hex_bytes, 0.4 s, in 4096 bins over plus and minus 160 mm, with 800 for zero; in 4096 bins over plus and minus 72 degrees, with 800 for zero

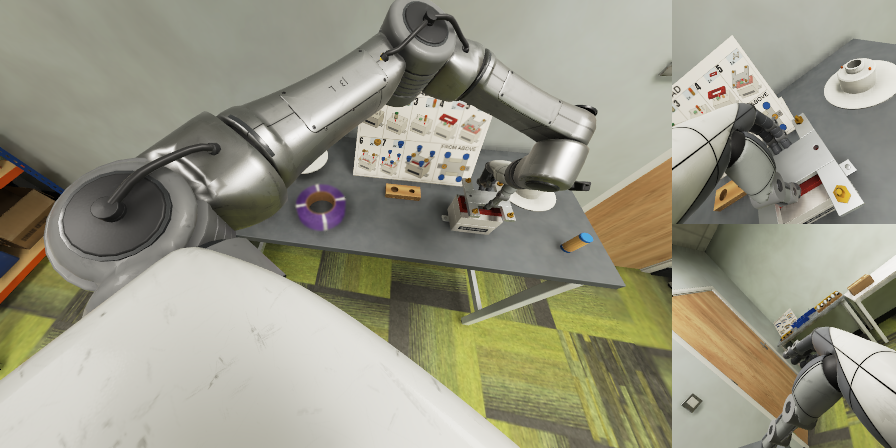R 574 288 -109, 34 17 92, 94 -6 -34, 104, tips 9 -10 133, 25 112 135, 7 113 135, -11 113 131. L 429 489 416, 3 100 1, -15 1 -99, 47, tips 13 -17 134, 26 -80 135, 7 -80 135, -11 -47 60. Base. Head 38 57. Camera 614, 0 84 55, 100 0 0

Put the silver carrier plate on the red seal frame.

8008008008008008000008008008008008008008008008008008008007F480C84280C7ED7F0B0D800800800800800800800800800800800800800800800800800
